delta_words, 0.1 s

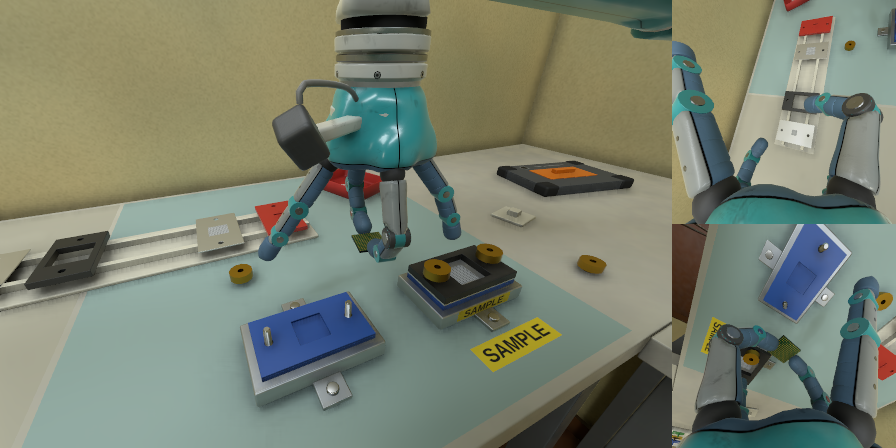R 29 138 218, 0 100 0, -22 0 98, 21, tips 0 -17 112, 87 0 116, 0 17 111, -80 0 119. L -376 29 222, 44 64 63, 90 -25 -37, 59, tips 0 36 117, 96 0 108, 0 -36 116, -96 0 108. Base. Head -6 29. Camera 220, 0 48 88, 100 0 0

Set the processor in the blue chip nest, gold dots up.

R left 33 down 12 near 27 ccw 8 close 15t500504497i500500500m500493496r500500500 L right 0 close 1t500500500i500500500m500500500r500500500 B500500500
